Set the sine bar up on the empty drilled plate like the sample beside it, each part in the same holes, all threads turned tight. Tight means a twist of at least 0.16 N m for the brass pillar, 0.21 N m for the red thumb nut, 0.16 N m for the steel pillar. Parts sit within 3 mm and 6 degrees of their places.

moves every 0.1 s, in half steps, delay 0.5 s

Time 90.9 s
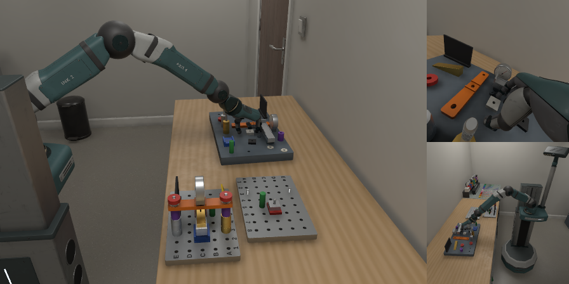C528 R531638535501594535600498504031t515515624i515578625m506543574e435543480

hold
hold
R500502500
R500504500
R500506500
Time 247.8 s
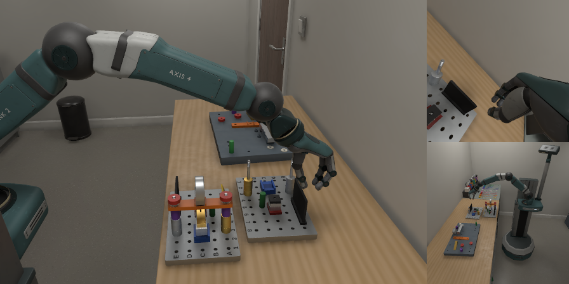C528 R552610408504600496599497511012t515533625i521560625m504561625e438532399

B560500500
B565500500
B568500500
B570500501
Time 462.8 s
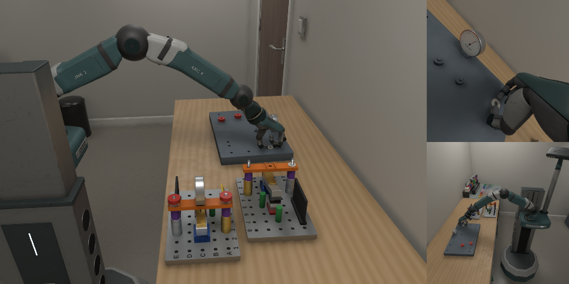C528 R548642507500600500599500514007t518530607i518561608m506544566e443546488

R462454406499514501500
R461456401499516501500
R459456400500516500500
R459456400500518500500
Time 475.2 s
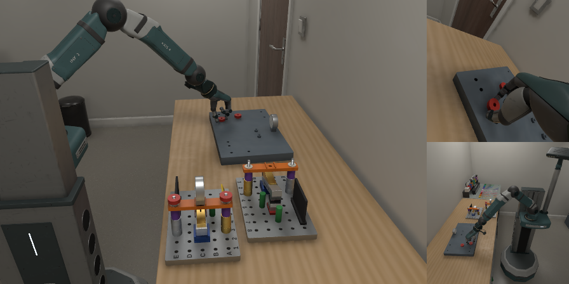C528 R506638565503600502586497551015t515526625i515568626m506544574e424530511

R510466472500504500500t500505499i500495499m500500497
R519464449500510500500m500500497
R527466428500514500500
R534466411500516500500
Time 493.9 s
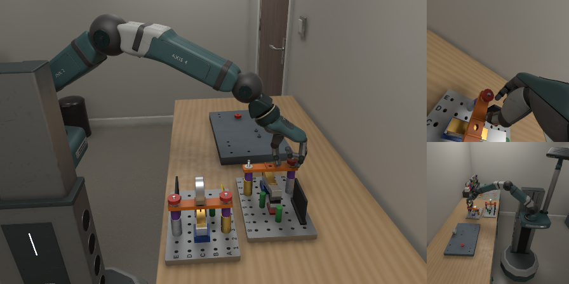C528 R549617440500600500597500478020t515522625i515570625m507544574e437538462

R508498539t508506499
R480498529501498499500t506509499
R451500514
R455498489500502500500t499501500
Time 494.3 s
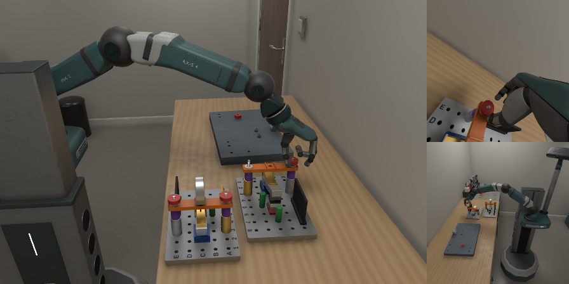C528 R554617444500600500598500480022t510520625i515571625m507544574e441544463

R481498469500504500500t498499500
R495502461500506500500
R491502457501506501500i499497500
R484502458501506501500i499494500
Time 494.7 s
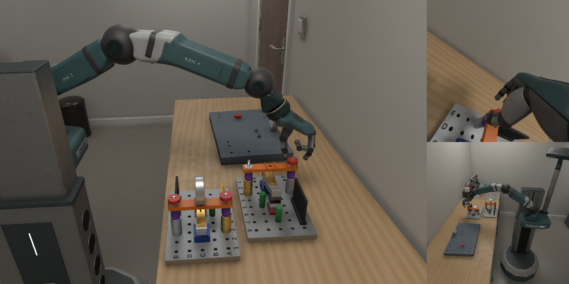C528 R554617451500600500599500484020t517522624i515571625m507544574e441542466

R490502461500506500500i500491499
R520500471500504500500i500493499
R549500483i500499500
R544502504500498500500i500501500
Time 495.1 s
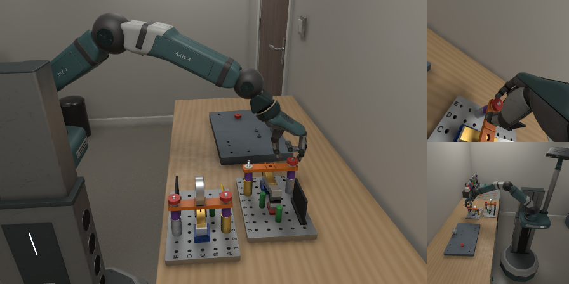C528 R549617448501600500598499482022t516523624i516576626m506544574e437536465

R521500527500494500500i500502500
R506496540500494500500
R502500538500494500500
R492504521t506503500
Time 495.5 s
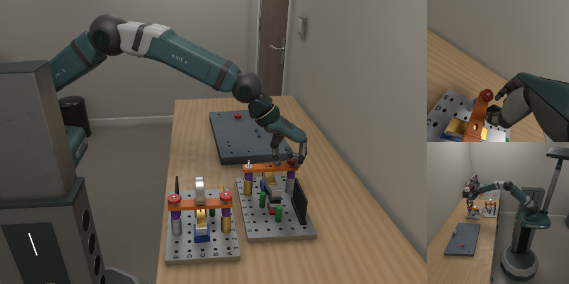C528 R549617440500600500597500478019t515523624i515570625m507544574e437538462

R480506504501502499500t509505500
R482504495t508506500
Rt502502500
R499500496500500500500t499500500
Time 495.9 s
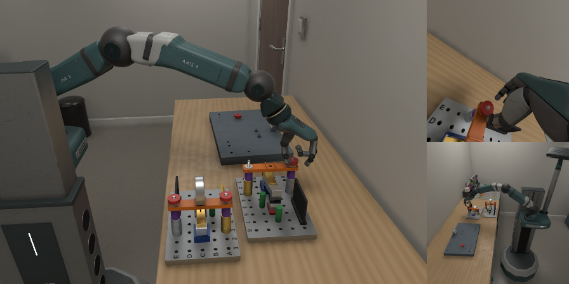C528 R554617444500600500598500480022t510520624i515571625m507544574e441544463

hold
R499500499
hold
Rt499504500i500496500
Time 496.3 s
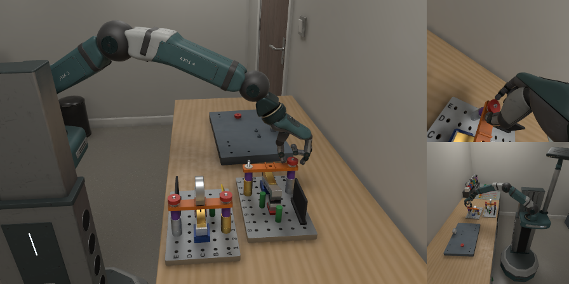C528 R552618446500600500598500481020t516522624i515571625m507544574e439540464

hold
Rt500504500i500496500
Rt500504500i500496500
Rt500499500i500496500
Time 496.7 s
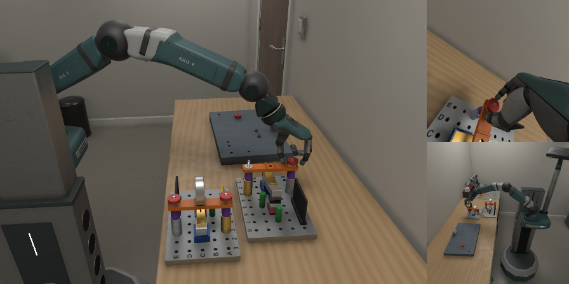C528 R552618446500600500598500480020t516522624i515571625m507544574e439540464

Ri500498500
Rt500504499i500497499
Rt501510498i501492498m500500497
Rt501513497i502489497
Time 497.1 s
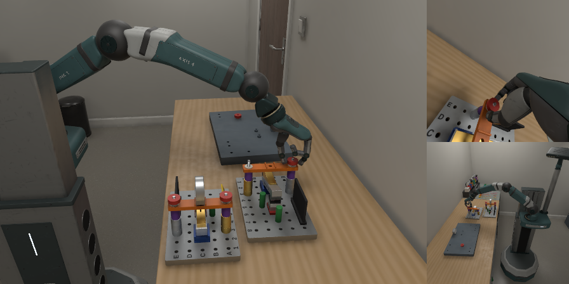C528 R552618446500600500598500480015t515525624i515568625m507544574e439540464

Rm500500497
Rm500500497
Ri501489497m500500497
Rm500500497
Rm500500497
hold
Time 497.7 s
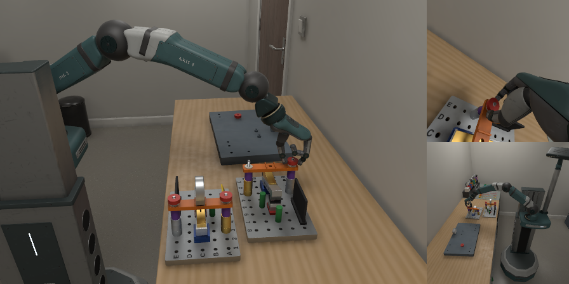C528 R552618446500600500598500480012t515527624i516565625m507544571e439540464

Rm500500497
hold
hold
Rm500501498
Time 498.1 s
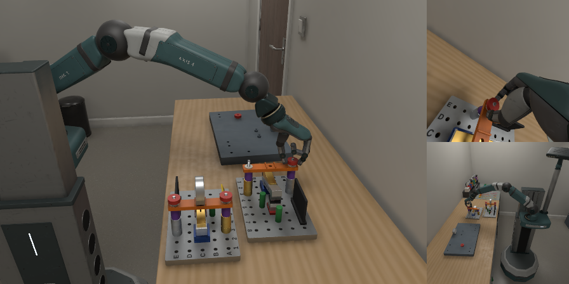C528 R552618446500600500598500480012t516527624i515565625m507544568e439540464

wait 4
Rt501506498i501494498m500500501
Rt500496500i500504500m500500502
Rt498495500i501505500m500500503
Rt493497500i507503500m500500503
Rt487502500i513498500
Rt485507500i515493500m500500502
Rt489509500i510492500
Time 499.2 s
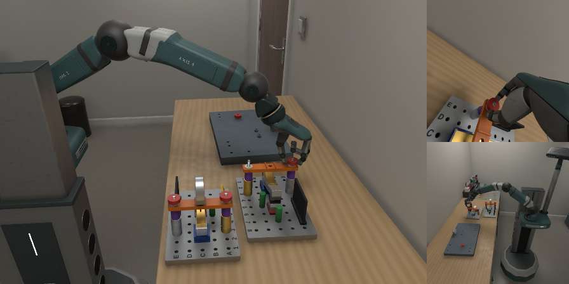C528 R552618446500600500598500480014t516526624i515565625m507545563e439540464

Rt498510500i502491499m500500502
Rt507512499i495489497
Rt510513498i492487496
Rt510507500i493489497
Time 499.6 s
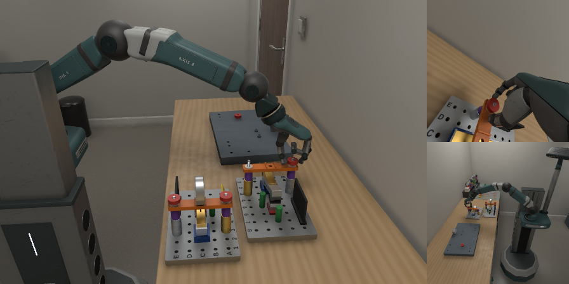C528 R552618446500600500598500480017t506524624i525568625m507545567e439540464

Rt510506500i493490497
Rt511506499
Rt512507498i493490496m500500501
Rt513507497i493490495
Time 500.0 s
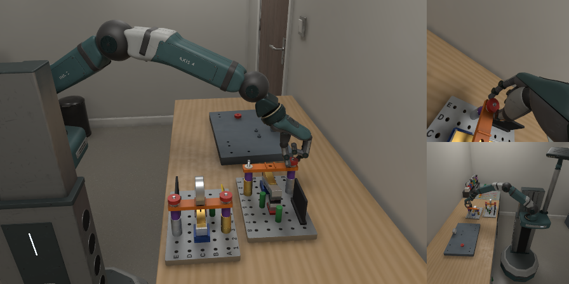C528 R552618446500600500598500480003t501535624i530560625m507545569e439540464

Rt514508497i493490495
Rt513510497i493489496
Rt513511497
Ri497488496
Rt507498500i497501500
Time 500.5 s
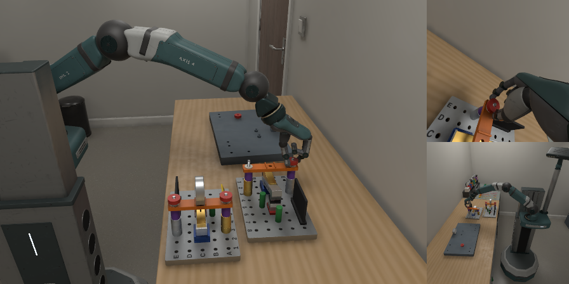C528 R552618446500600500598500481006t503532624i527561626m507545569e439540464

Rt505495500i497504500
Rt504495500i499505500
Rt497497500i504502500
Rt490501500i511499500
